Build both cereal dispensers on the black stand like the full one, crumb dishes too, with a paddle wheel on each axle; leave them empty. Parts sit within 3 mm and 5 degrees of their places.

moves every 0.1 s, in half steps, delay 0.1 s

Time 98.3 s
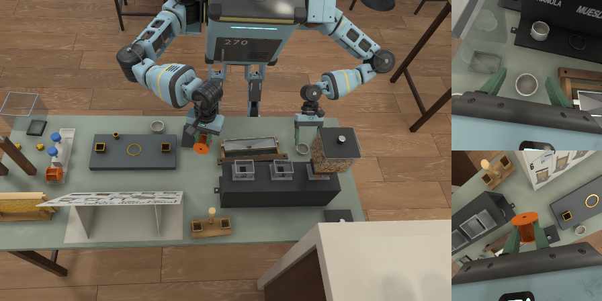C560 R506736390497599485402500520026e449699441 L610787427503569427400500496080e677729494

R603494469494476499500e588488474
R599500469494476499500
R589508473496478500500
R573510481496482500500
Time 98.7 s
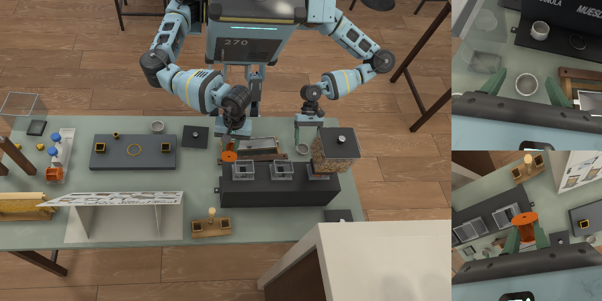C560 R529735383500598481400500502026e468697436 L610787427503569427400500496080e677729494

R551510486496488500500
R529508492497494501500
R514504497498496499500
R505502499
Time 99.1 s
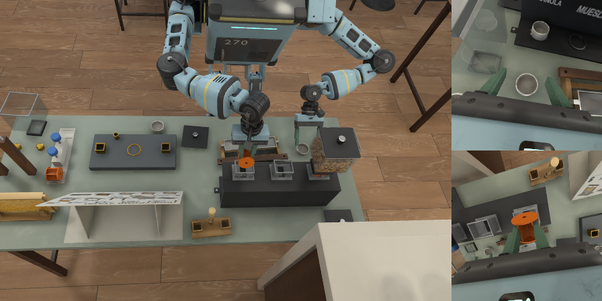C560 R539737380501598479400500494026e475698435 L610787427503569427400500497080e677729494

hold
hold
hold
R496508500
R494516499497502501500
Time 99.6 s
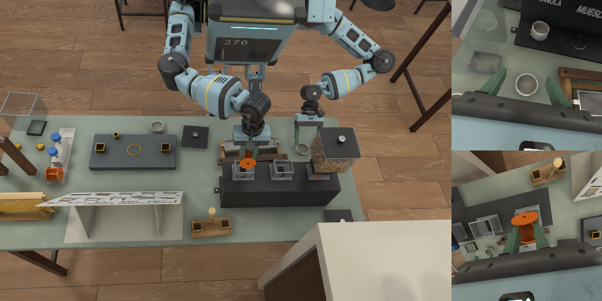C560 R539737380502598478400500494026e475698435 L610787427503569427400500497080e677729494

R496520500
R499518502
R501516503
R501516503
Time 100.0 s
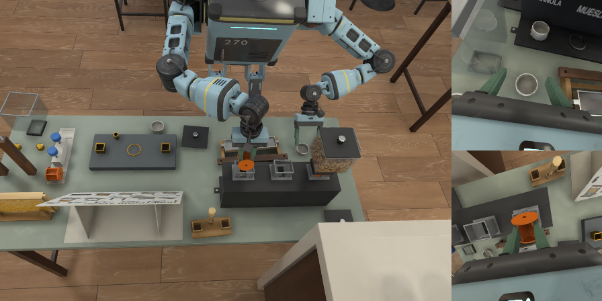C560 R538741380501597477400500494026e474701436 L610787427503569427400500497080e677729494

R501516503502500501500
R499516502504500500500
R501514498512500500500
R500512496516500500500
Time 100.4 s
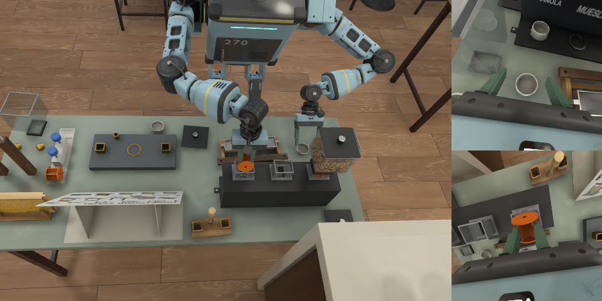C560 R538745380501598480400500494026e475703436 L610787427503569427400500497080e677729494

R502506497512500500500
hold
hold
hold
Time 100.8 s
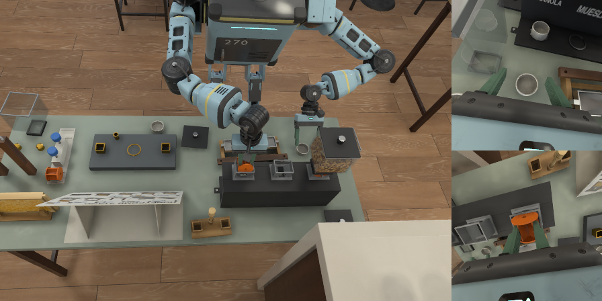C560 R538746380501599487400500494026e478703435 L610787427503569427400500497080e677729494

R499510495513500501500
R500520493524500503500
R503526495515500502500
R501528498504500500500
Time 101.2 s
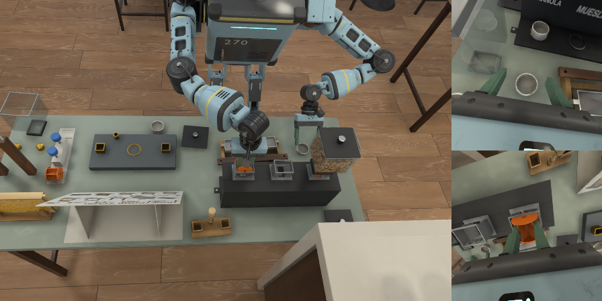C560 R538749379500600497400500495026e485703436 L610787427503569427400500496080e677729494

R497524501
R497518501500500500510
R500510500500500500508
hold
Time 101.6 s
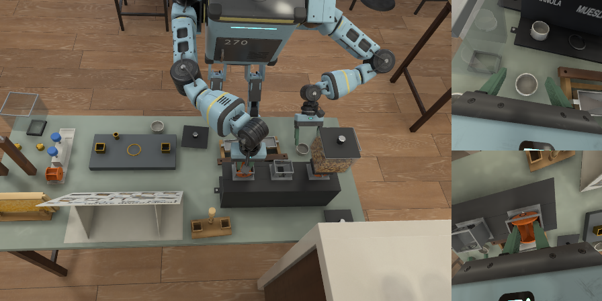C560 R538754379500600498400500495035e485705436 L609787427503569427400500497080e677729494

hold
hold
hold
hold
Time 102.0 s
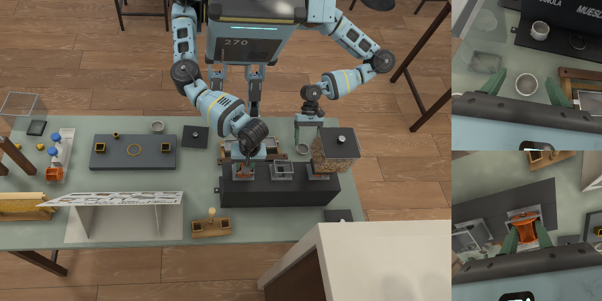C560 R538754379500600498400500495034e485705436 L610787427503569427400500497080e677729494

hold
L494514499
L489528498499500502500
L491536499
L493536500
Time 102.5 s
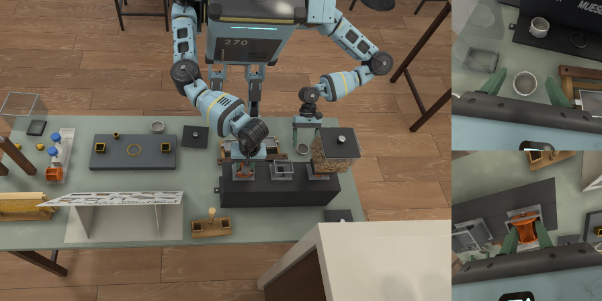C560 R538754379500600498400500495034e485705436 L608792427502568427400500496080e675732493

L495532501
L499528502
L500516500
L500504500
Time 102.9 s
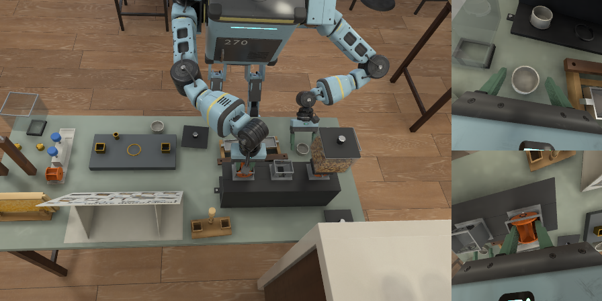C560 R538754379500600498400500495034e485705436 L607798427502568427400500496080e674735493

hold
hold
L500500500500500500493
hold
L500500500500500500493
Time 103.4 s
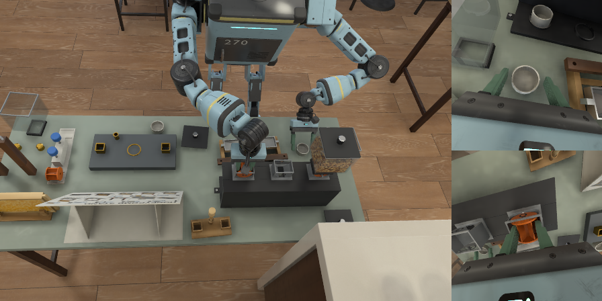C560 R538754379500600498400500495034e485705436 L607798427502568427400500496073e674735493

hold
L500500500500500500493
hold
L500500500500500500493
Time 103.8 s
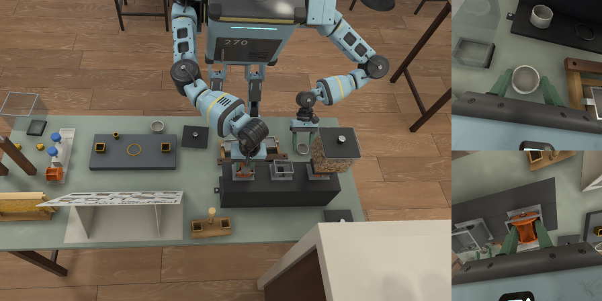C560 R538754379500600498400500495034e485705436 L607798427502568427400499496060e674735493

hold
L500500500500500500493
hold
R500488500 L500490500e501492494
R500470500e498476499 L498472499500498500500e503486490
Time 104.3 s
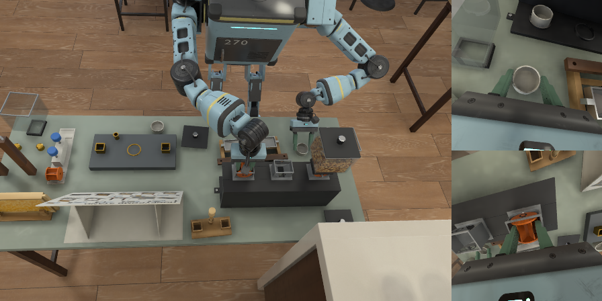C560 R538753379500600498400500495034e485705436 L607797427502568427400500496055e674734493

R484456504500502500500 L486452492500494500500
R454452510500504500500 L467436482500488500500
R426466514500506500500 L443434475500484500500
R403488516 L427446474500484500500e436528421
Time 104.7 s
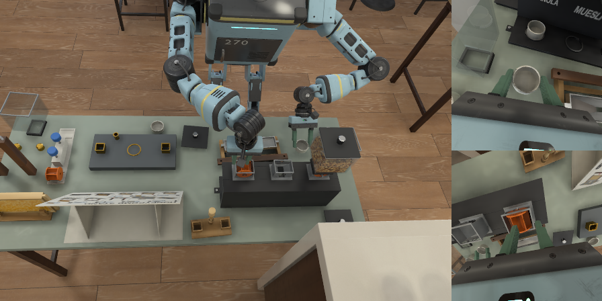C560 R529744381500600498400500497034e474701436 L601784424508568427401499489055e669735485

R394506520500504500500 L415462481500486500500e419532418
R394512520500504500500 L408472486500488500500e408536425
R396514521502504501500 L406480492500490500500e400536434
R394516520502504501500 L403484497500490500500e394534440
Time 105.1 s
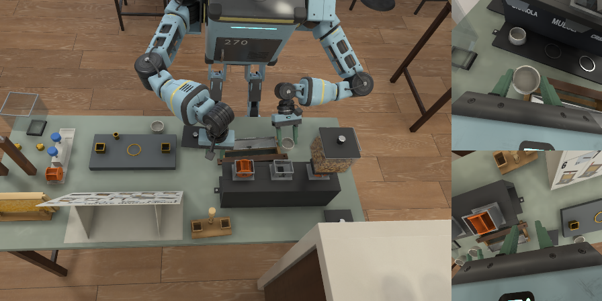C560 R506746385500600498400500500034e451704440 L581778421515569429402500479055e649743468

R394516520501504498503 L408486500498490499500e395528453
R394514520 L421486503498488499500e404522465
R394514520502504501507 L438490506500490500500e421516475
R396516521 L455494505500492500500e441506481
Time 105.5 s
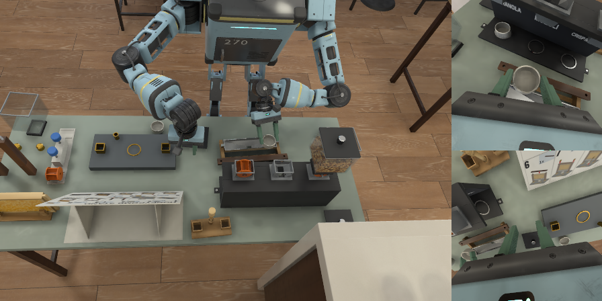C560 R482749390500600498400500503044e433706450 L564775422521568430404500471055e628748460

R396516521500504500506 L473494502e464496485
R395514518500504500500 L487496502e486496492
R393516519502504501504 L497500501e497498498
R397514519
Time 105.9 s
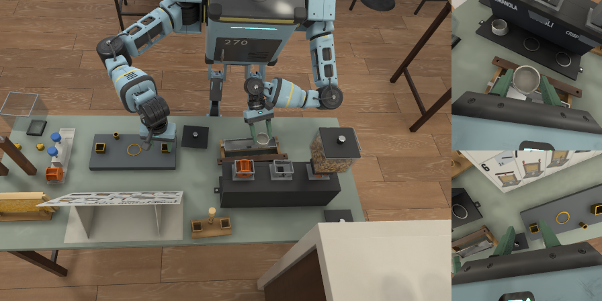C560 R459753395500600499400500506054e419707462 L560774422522568431405500469055e624748458

R396514521500504500500
R393516522
R394516520500504500500
R394516520e467492546
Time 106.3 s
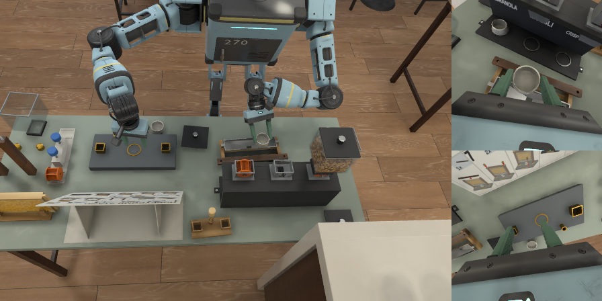C560 R435756400501600499400501508054e409707473 L560774422522568430405500469055e624747459

R394518520502504501500e473488540 L500500500500498500500
R397516519
R400516518500504500500
R410516518
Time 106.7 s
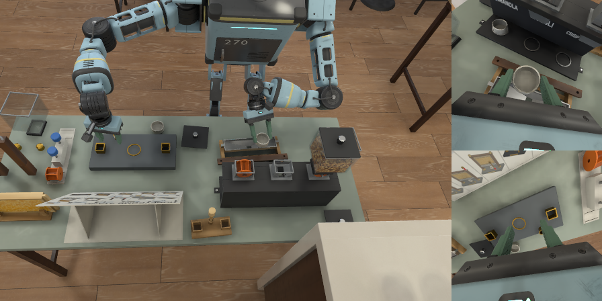C560 R412760404501600500401501511054e404706482 L560774422523568431405500469055e623748459

R425512515499502502500
R444510511501502503500
R469504505
R487502502500502500500
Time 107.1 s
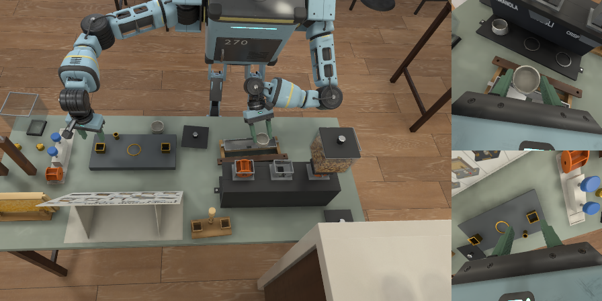C560 R400762407500600500401500512054e403706485 L560774422523568431405500469055e623748459

R497500501
hold
hold
B501498500
B503493500
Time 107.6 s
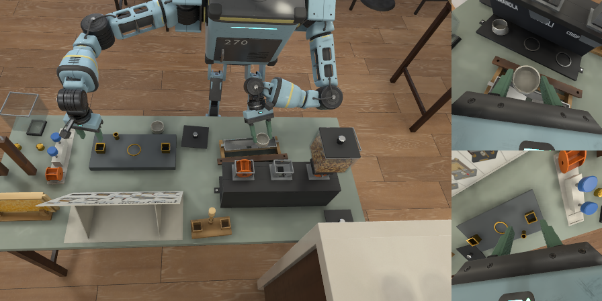C560 R399762407500600500401500513054e403706485 L560774422523568431405500469055e623748458

B506486501
B509478501
B511473501
B513469501
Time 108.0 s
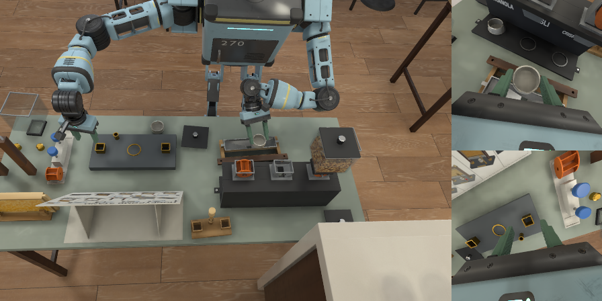C560 R393762404500600500401500513054e394706481 L553774419523568431405500468055e615748455

B514468501
B513469501
B512471501
B511476500
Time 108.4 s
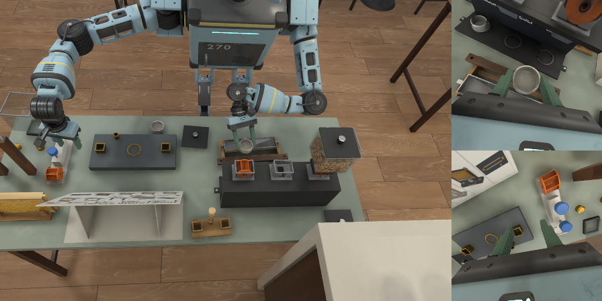C560 R379763396500600500401500512054e381706474 L540775413523568431405500468055e602748449

B508482500
B505489500
hold
hold
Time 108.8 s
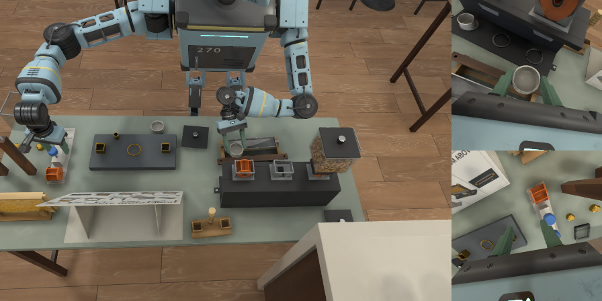C560 R372763393500600500401500512054e376706471 L533775409523568431405500468055e596748446

hold
hold
hold
hold
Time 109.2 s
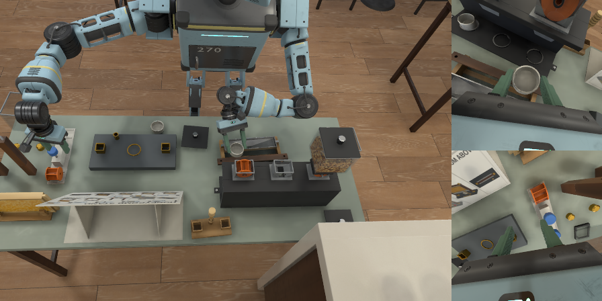C560 R373762393500600500401500512054e376706471 L533774409523568431405500468055e597748446

hold
R499500502 L501500498
R484506511 L503506488500496500500
R468514522 L505512473500490500500
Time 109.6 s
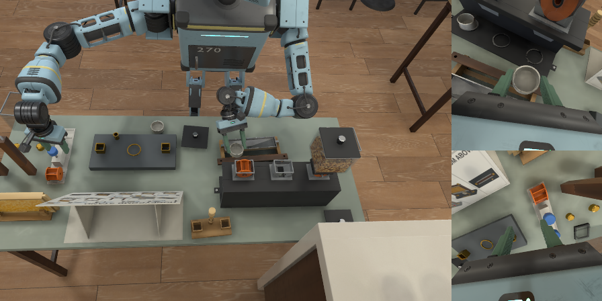C560 R372763394500600500401500512054e375706472 L534775408524568431406500467055e596748446

R448524536 L506518455500484500500
R437530541 L510522441500478500500
R445530532 L511526439500474500500e472498492
R464526518 L510528445498476499500e470498491
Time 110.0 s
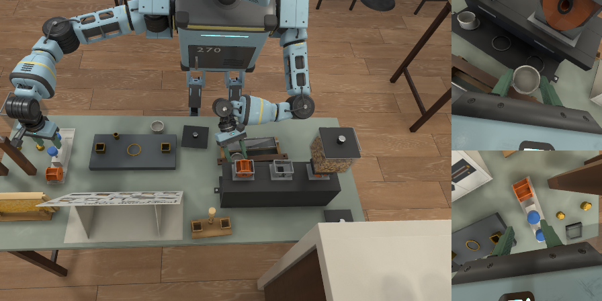C560 R360769402500600500401500512054e373706478 L535780396535569436412500452055e591748445

R482514506 L507524462498482499500e477500495
R495504501 L504518482499488502500
L500508493
L499504497500498500500
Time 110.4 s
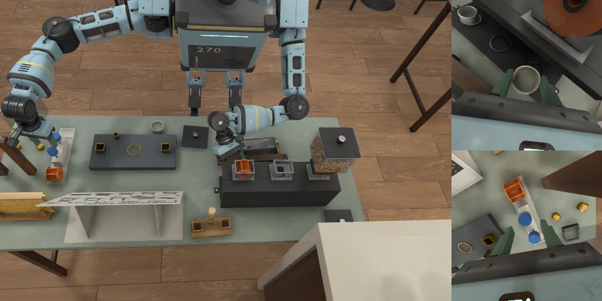C560 R357771403500600500401500512054e373706478 L536784391541568440417500444055e587748444

L501502498
hold
hold
hold
L505516484
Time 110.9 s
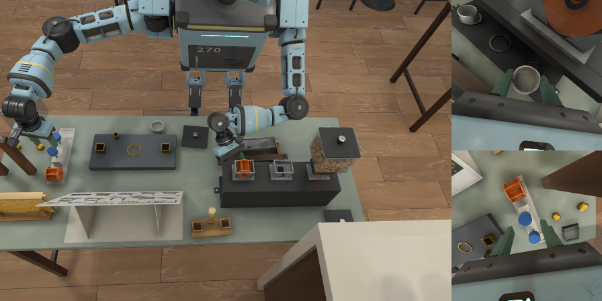C560 R357771403500600500401500512054e373706478 L536784390541568440418500443055e587748444

L510532469
R500500500 L507536462
L503534460
L503522464
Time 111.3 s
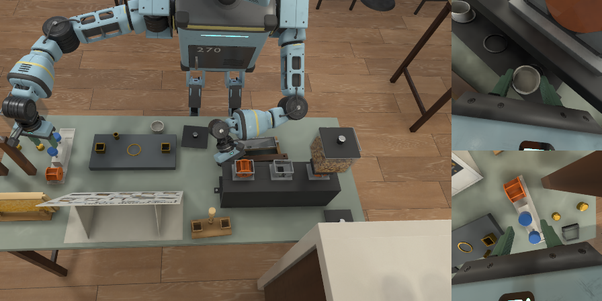C560 R358771403500600500401500512054e373706478 L537791383542568440418500443055e585749445

L503512469
L503504476
L503502483
L503504490
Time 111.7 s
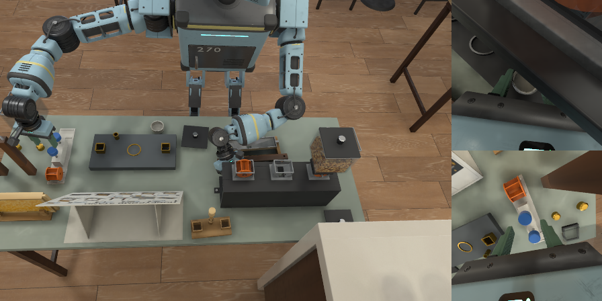C560 R357770403500600500401500512054e373706479 L537793379541566437417498444055e584749445

L504508493
L503510495
L500510500
L499506502
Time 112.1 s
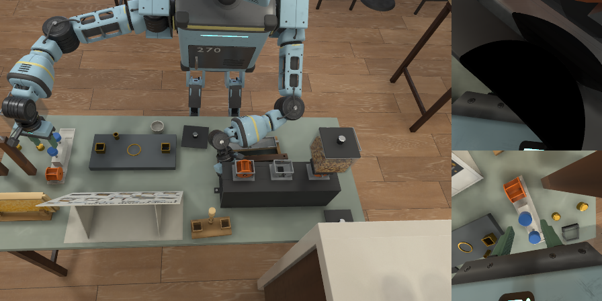C560 R357771403500600500401500512054e373706478 L537795377541568440418500443055e583749444

hold
hold
R502520497500498500500
R503538495
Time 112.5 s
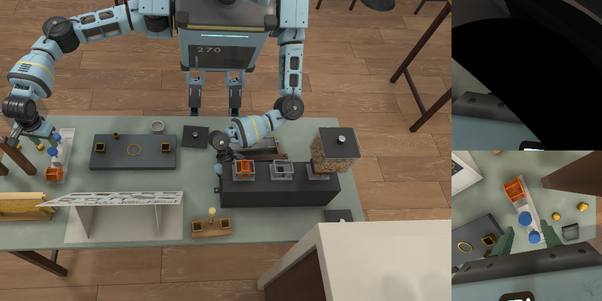C560 R358772403500600500401500512054e373707478 L537796377541568440418500443055e583749445

R503546495
R503544495
R501540498
R500532500
